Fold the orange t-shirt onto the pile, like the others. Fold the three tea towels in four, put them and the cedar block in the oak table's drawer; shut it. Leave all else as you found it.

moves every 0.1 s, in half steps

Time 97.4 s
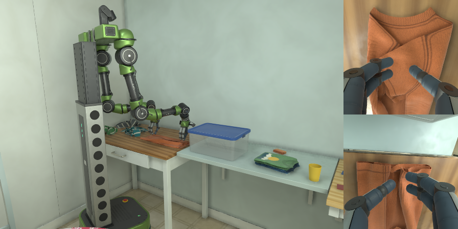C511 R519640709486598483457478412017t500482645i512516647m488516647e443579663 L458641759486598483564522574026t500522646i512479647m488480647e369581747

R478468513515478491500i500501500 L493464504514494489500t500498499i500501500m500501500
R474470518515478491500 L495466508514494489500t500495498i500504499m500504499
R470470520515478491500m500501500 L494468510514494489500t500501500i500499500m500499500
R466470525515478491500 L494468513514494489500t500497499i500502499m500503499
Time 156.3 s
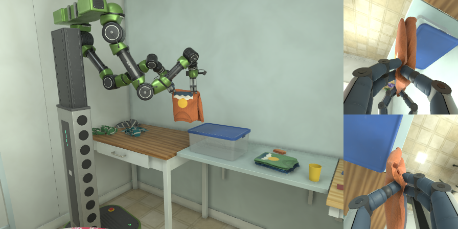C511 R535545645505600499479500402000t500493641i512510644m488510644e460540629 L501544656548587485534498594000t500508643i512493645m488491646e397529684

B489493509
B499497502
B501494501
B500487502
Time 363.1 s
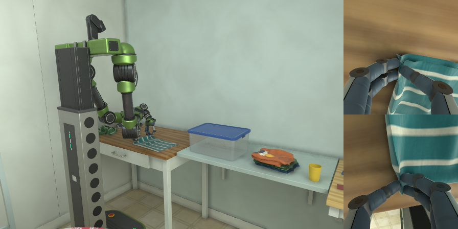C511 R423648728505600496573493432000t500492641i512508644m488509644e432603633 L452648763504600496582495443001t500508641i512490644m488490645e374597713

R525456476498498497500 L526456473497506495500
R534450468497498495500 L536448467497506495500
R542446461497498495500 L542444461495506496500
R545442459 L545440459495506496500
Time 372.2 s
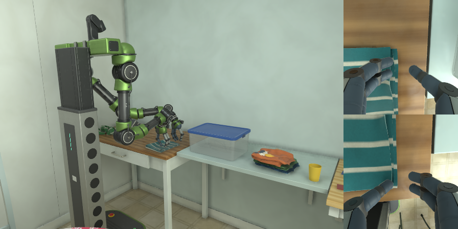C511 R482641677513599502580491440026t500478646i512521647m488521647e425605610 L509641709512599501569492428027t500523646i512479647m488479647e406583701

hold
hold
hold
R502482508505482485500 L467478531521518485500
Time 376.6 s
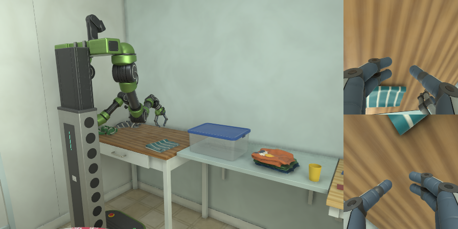C511 R475626762506600503406507466029t500477646i512522647m488522647e441587670 L423613758518598511554481582029t500524646i512477647m488478647e348605687

hold
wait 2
R501498497 L502500496
hold
hold
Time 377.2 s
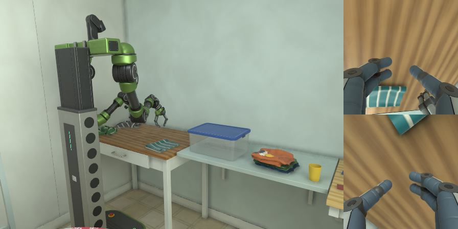C511 R475626762506600503406507467029t500477646i512522647m488522647e441587670 L423613757518598510553482582029t500524646i512477647m488478647e348605687

hold
hold
B501503501
B504512506
R499500498 B508526513
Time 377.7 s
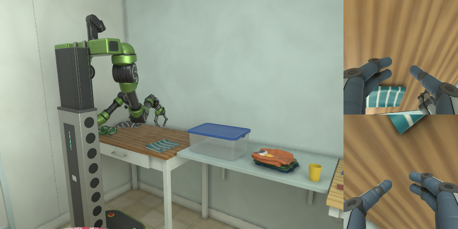C511 R474626763506600504406507466029t500477646i512522647m488522647e440587672 L422613758517598511553481583029t500524646i512477647m488478647e347605689

B511540519
B514551524
B517558527
B518561529
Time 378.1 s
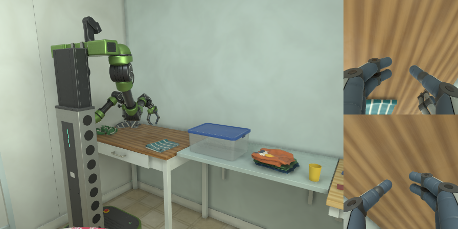C511 R454626787506600504409507460029t500477646i512522647m488522647e426587693 L402613779517598512547482586029t500524646i512477647m488478647e332605703

B517560529
B515556527
B513548523
B511537518
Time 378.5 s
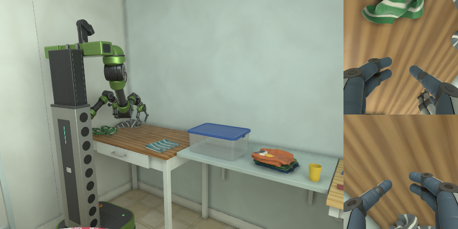C511 R428626812506600504412507453029t500477646i512522647m488522647e407587716 L377613800516598513541482589029t500524646i512477647m488478647e313605719

B507524512
B504511507
B508503508
B520503516
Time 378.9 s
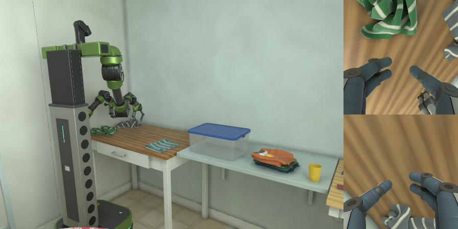C511 R420626820506600505413507451029t500477646i512522647m488522647e402587723 L369613806516598513538481591029t500524646i512477647m488478647e308605724

B534506527
B543510534
B545511536
B540510532
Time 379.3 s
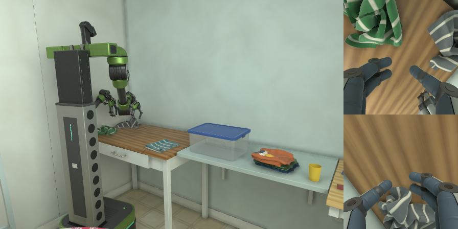C511 R413627842505600505418507443029t500477646i512522647m488522647e403587744 L363613824514598515530482594029t500523646i512477647m488478647e309605736

B529507524
B514503512
hold
hold
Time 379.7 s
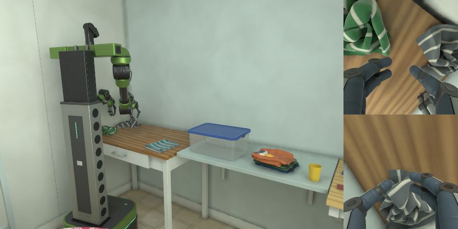C511 R407627852505600505421507440029t500477646i512522647m488522647e402587753 L359613832514598515526482595029t500524646i512477647m488478647e308605742

hold
hold
hold
hold
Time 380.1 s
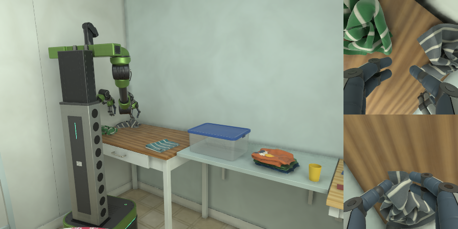C511 R407627852505600505421507440029t500477646i512522647m488522647e402587754 L359613831514598515526482595029t500524646i512477647m488478647e309605742

hold
hold
hold
hold
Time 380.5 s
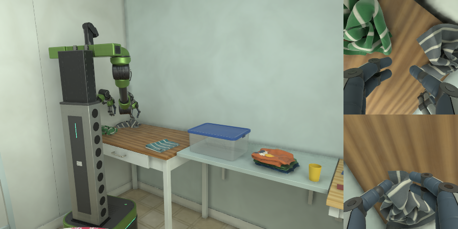C511 R407626851505600505421507440029t500477646i512522647m488522647e402587753 L359613831514598515526482595029t500524646i512477647m488478647e308605742

hold
hold
R506520515498498504500
R511538533494494506500
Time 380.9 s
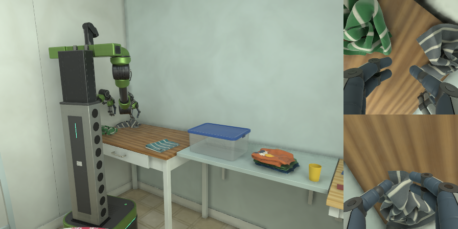C511 R407627852505600505421507439029t500477646i512522647m488522647e402587754 L359613832514598515526482595029t500524646i512477647m488478647e308605742

R515554545492492507500
R513558546492492510500
R511558538492492510500
R506554529492492510500
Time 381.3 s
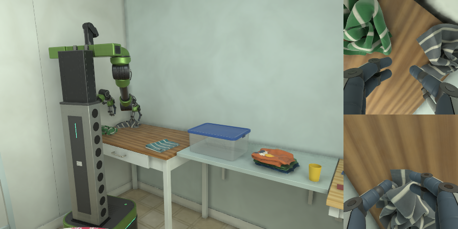C511 R409637860500600500423500436029t500477646i512522647m488522647e404580762 L359613832514598515526482595029t500524646i512477647m488478647e308605742

R501552521
R497550514
R493548509
R494542506
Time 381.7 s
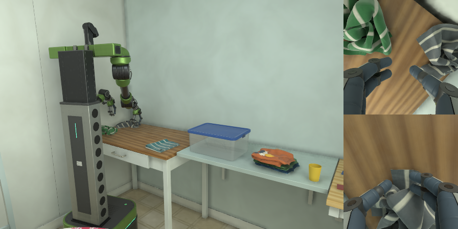C511 R409645863497600497425496434029t500477646i512522647m488522647e404575767 L359613831514598515526482595029t500524646i512477647m488478647e308605742

R495532503
R497524502
R497516502
R497512499
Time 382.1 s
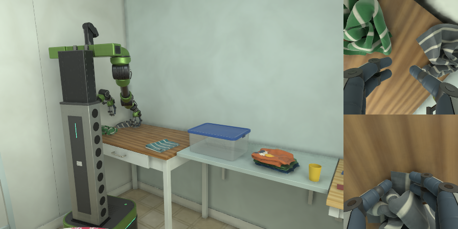C511 R408650864497600497425496434029t500477646i512522647m488522647e404572770 L359613832514598515526482595029t500524646i512477647m488478647e308605742

R499512498
R499510498m500501499
Rt500499500
Rt500500501i500499500m500499500
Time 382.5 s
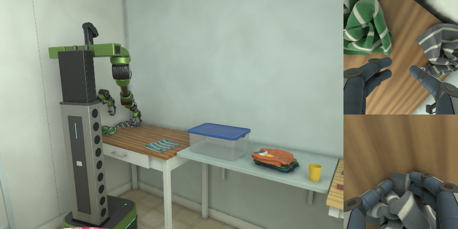C511 R408651864497600498425497434028t500477645i512522647m488523647e404571771 L359613831514598515526482595029t500524646i512477647m488478647e308605742

Rt500504499i500496499m500495499
Rt500510497i500491498m500490498
R498506492t500517493i500486495m500485495
R498506492497500502500t500524489i500481493m500481493
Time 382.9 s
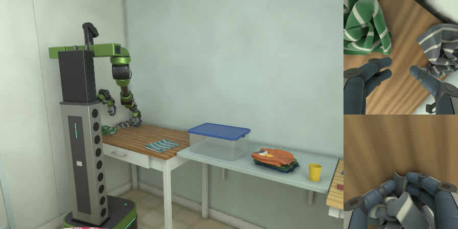C511 R408652864497600498425497434017t500483643i512517645m488517645e403571771 L359613831514598515526482595029t500524646i512477647m488478647e308605742

R498502492i500484494m500484494
R500498496499500503500t500512495m500489496
R499498494499500503500i500490497m500490497
Rt500511496m500489497
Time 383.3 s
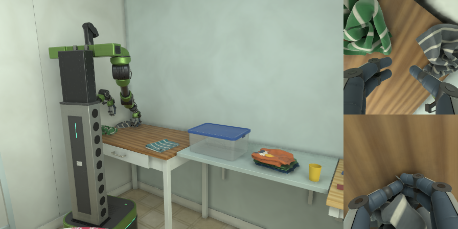C511 R408652864496600497425495434000t500495639i512508643m488508642e404571771 L359613832514598515526482595029t500524646i512477647m488478647e308605742

R499498494498500501500t500512495i500489496
R499500494498500501500t500513494i500488495m500488495
R497500495t500514493
R497498495498500501500i500487495m500487495
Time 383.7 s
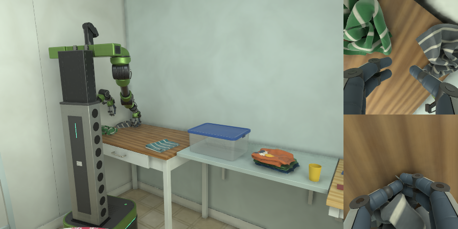C511 R407652863495600496425494434000t500495640i512507643m488507643e404571771 L359613831514598515526482595029t500524646i512477647m488478647e308605742

hold
R499496494
Rt500515492i500487494m500487494
R500498496m500486494
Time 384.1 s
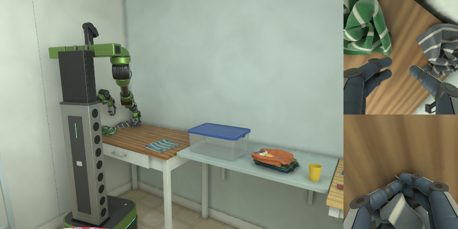C511 R407652863495600495425493434000t500494641i512506644m488506644e404571771 L359613832514598515526482595029t500524646i512477647m488478647e308605742

hold
hold
Rt500516492
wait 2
R501494495i500486493 L502498499491500505500
R502488492 L502498499481500511500
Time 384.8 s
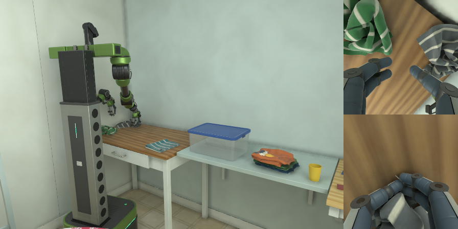C511 R407652863495600495425493434000t500495641i512506644m488507644e404571771 L359613831512598513526484595029t500524646i512477647m488478647e309605742

R503484489500502500500 L503498501474500515500
R503482486500504500500m500485493 L504496502471500517500
R506484483 L504496502470500516500
R507484480500504500500t500516491 L504496502470500516500
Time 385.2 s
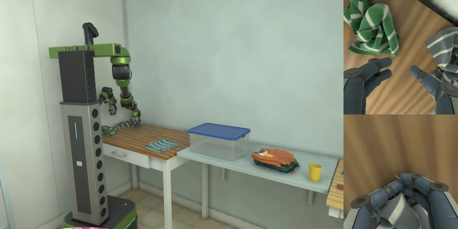C511 R407649861495600496424493435000t500495641i512506644m488506644e404575768 L359613832503600497527502596029t500524646i512477647m488478647e315604753

R507486477 L503496501470500516500
R507486473500504500500 L503494501473502516500
R508488467500504500500 L505494501481502511500
R509488460500506500500 L505494501
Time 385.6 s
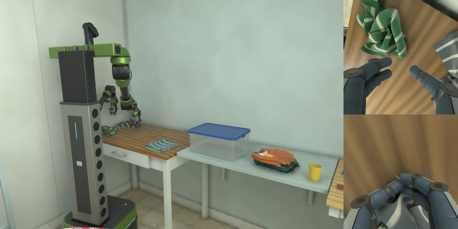C511 R409647857495600496423493437000t500495641i512506644m488506644e405580763 L360612832495598483527518595029t500524646i512477647m488478647e320602762

R511490449500508500500 L508494502498500501500
R512490439500510500500 L509492504
R517490427500510500500 L513490506
R519490419500508500500 L517490509504500500500
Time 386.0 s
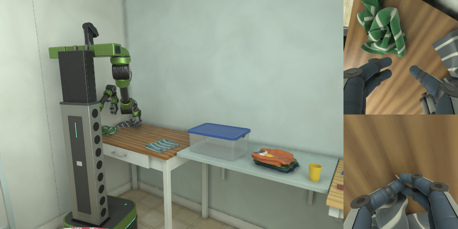C511 R411646847495600496419494441000t500495641i512506644m488506644e406587754 L361611833495598483527518595029t500524646i512477647m488478647e322601764

R522492412500508500500 L519490512
R523492407498508501500 L521492511
R527494405498508501500 L522490513
R531494404498508501500 L523490514503500498500
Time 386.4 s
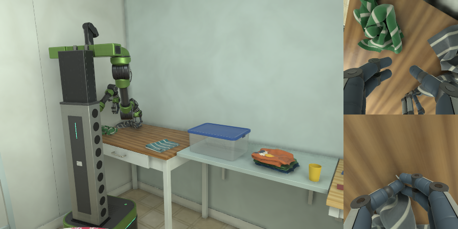C511 R415644832494600496417493445000t500495641i512506644m488506644e407595740 L365610835495599484527517595029t500524646i512477647m488478647e324600766

R536496408500508500500 L524492513
R539496414500510500500 L525492515
R544496422500510500500 L527494514503500501500
R549498431 L527496514503500501500
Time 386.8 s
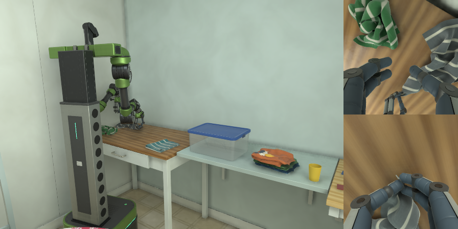C511 R421644818494600497414493449000t500495641i512506644m488506644e410601727 L369609838496599486527515595029t500524646i512477647m488478647e326599769

R552498439497502499500 L527498514
R555500444497496499500 L527498514503500498500
R555498448499490498500 L532498514503502498500
R558498449500488500500 L536500513
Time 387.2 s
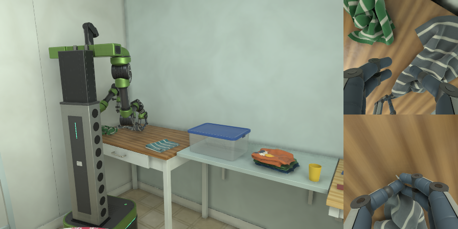C511 R430644809494600496415493447000t500495641i512506644m488506644e411603718 L374609841496599487527514595029t500524646i512477647m488478647e329598771

R559498451500488500500 L540498513
R561500450500488500500 L542498512502502499500
R562500451500488500500 L545498513502502499500
R562500451499488498500 L549498512
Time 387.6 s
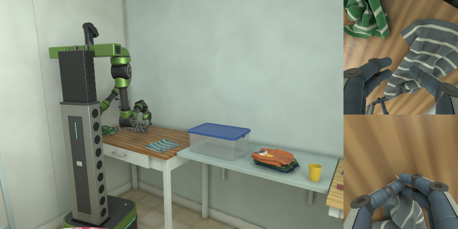C511 R441644801494600496419493442000t500495641i512506644m488506644e412604711 L381609843496599488528513595029t500524646i512477647m488478647e332596774

R565498452499488498500 L552498513502502499500
R566498454499488498500 L554498512502502499500
R568498454502488499500 L557498513502504499500
R569500456502488499500 L558498512
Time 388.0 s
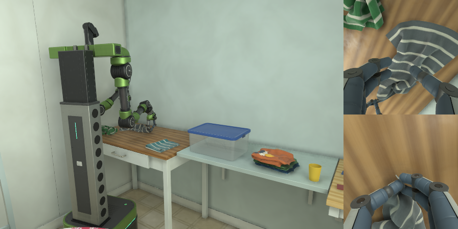C511 R450644795494600495423493437000t500495641i512506644m488506644e412605706 L389609845496599488529512595029t500524646i512477647m488478647e337593777

R573500459502488499500 L561498512502502499500
R574498460500488500500 L564498513503502498500
R578498463499488498500 L565500512
R576498466499488498500 L563498511503502498500
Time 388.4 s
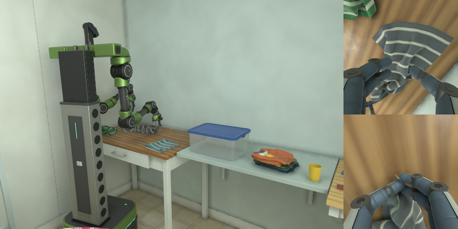C511 R464644788495600495428493431000t500495641i512506644m488506644e413605704 L401609848496599489531511594029t500524646i512477647m488478647e343589780

R556498476 L545498508502502499500
R530498487 L524498504
hold
hold
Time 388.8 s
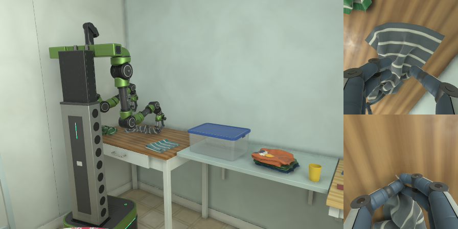C511 R470644785495600495430493429000t500495641i512506644m488506644e414605705 L406609849497599490532511594029t500524646i512477647m488478647e347587781

hold
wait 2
L497498499
R496498500 L496498500
hold
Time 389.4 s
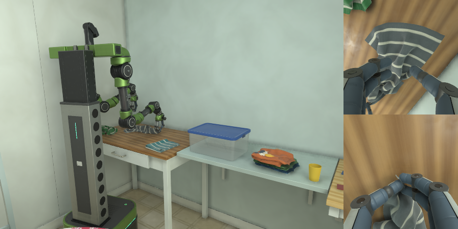C511 R470644786496600495430493429000t500495641i512506644m488506644e414605705 L405609849497599490532511594029t500524646i512477647m488478647e347587781

R496498500501500502500
hold
hold
hold
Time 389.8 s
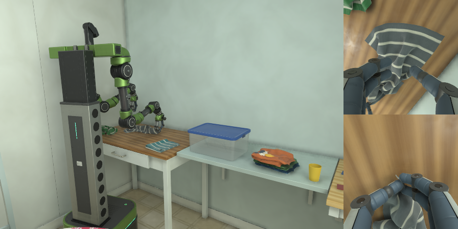C511 R469644786495600495430493429000t500495641i512506644m488506644e414605705 L405609849497599490532511594029t500524646i512477647m488478647e347587781

L533502492502504499500
L568506485502506499500i500501500
L595510480503510498500
L602516479504510500500
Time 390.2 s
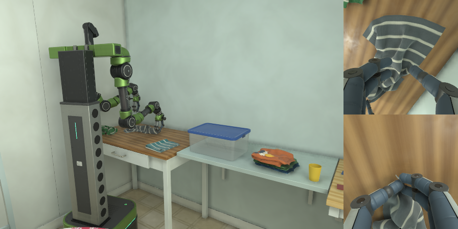C511 R469644786495600495430493429000t500495641i512506644m488506644e414605705 L414610848497600491534510593029t500524646i512477647m488478647e351584781

L597520479504510500500
L593526480503510498500t500499500m500501500
L585530479503510498500
L579534481504510495500
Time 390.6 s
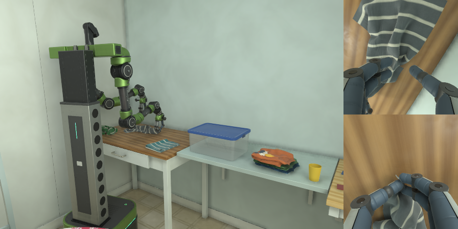C511 R469644786495600495430493429000t500495641i512506644m488506644e414605705 L430614844496600493540508591028t500523646i512478647m488478647e359580781

L572538480505510497500
L567542479505510497500t500499500i500501500m500501500
L561544477503510498500
L557546478502510496500
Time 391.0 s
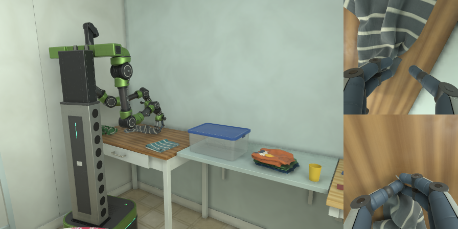C511 R469644786495600495430493429000t500495641i512506644m488506644e414605705 L441621841497600495545506589026t500522645i512478647m488479647e364576780

L550552479
L548562478
L542574477
L539582479
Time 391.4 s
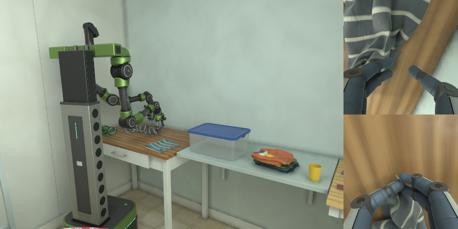C511 R469644786495600495430493429000t500495641i512506644m488506644e414605705 L450631838498600496548505588026t500522645i512479647m488479647e369571779

L531582482
L521574485
L509560483
L499546482
